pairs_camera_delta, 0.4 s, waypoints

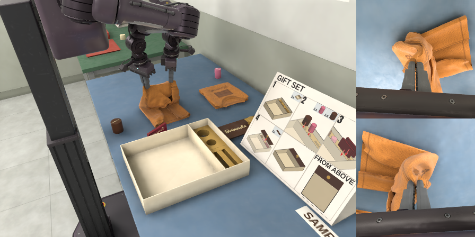R -142 -148 1296, 13 72 69, -77 -36 52, 4. L -33 -180 1326, -3 77 64, -4 64 -77, 2. Base. Camera 706, -9 -84 -54

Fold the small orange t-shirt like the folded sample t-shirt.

R: position x=+0 y=+0 z=-1 rotation rx=+0.1 ry=-0.1 rz=+0.0 grip=-1 | L: position x=+0 y=+0 z=-1 grip=-2 | base forward=-1 left=+53 turn_left=-0.1
